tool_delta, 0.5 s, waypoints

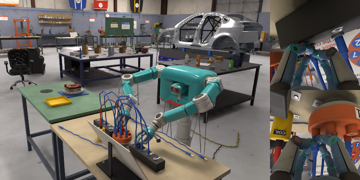R -97 693 1484, -37 72 -59, 38 -46 -80, 9, tips 0 -3 118, 10 0 122, 0 19 123, -18 0 123. L 35 725 1308, -69 61 -39, 66 32 -68, 8, tips 0 0 117, 10 0 119, 0 -22 123, -13 0 121. Base. Camera 803, 1 28 96, 100 -2 0

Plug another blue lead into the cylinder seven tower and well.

R504496457500501500541t500474505i519500501m500515500r486500501 L500500472500499500544t500529505i519500503m500486500r480500502 B500500500
